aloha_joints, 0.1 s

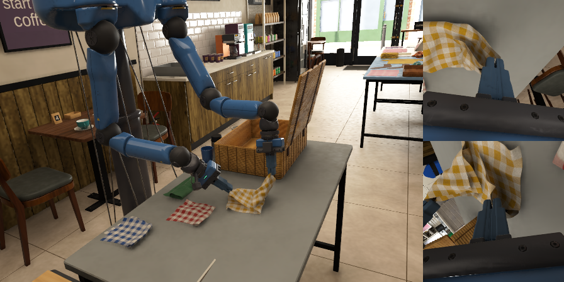R joints -6 -15 100 31 -44 -123, 472 -94 859, 62 43 -66, -63 -23 -74, 2. L joints -19 30 65 11 -83 -66, 616 -13 915, 14 -24 -96, 99 10 12, 2. Torso joints 767. Base. Camera 996 -1052 1451, -49 80 -34, 87 49 -7
[-0.333, 0.528, 1.138, 0.188, -1.454, -1.155, 0.02, -0.105, -0.263, 1.745, 0.542, -0.768, -2.153, 0.02, 0.767, 0.000, 0.000, 0.000]

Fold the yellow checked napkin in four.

[-0.333, 0.528, 1.138, 0.188, -1.454, -1.156, 0.00, -0.110, -0.257, 1.750, 0.512, -0.792, -2.123, 0.03, 0.767, 0.000, 0.000, 0.000]
